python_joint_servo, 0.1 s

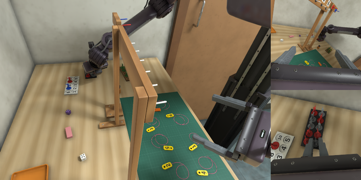R joints 3 42 -20 71 -16 -75 -57, 403 -550 34, -6 -64 -76, -100 3 6, 14. L joints -17 59 -30 117 -20 26 -132, 337 65 238, 30 -94 -16, -85 -34 40, 110. Torso joints 873. Base. Camera 650 179 540, -46 -62 -64, -83 55 6
right.servo_j([0.053, 0.741, -0.350, 1.235, -0.279, -1.306, -1.002])
right.gripper.move(0.014)
left.servo_j([-0.298, 1.035, -0.517, 2.041, -0.346, 0.453, -2.298])
left.gripper.move(0.110)
torso.move(0.873)
base.move(0.000, 0.000, 0.000)

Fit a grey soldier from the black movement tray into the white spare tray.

right.servo_j([0.055, 0.740, -0.356, 1.231, -0.276, -1.302, -1.001])
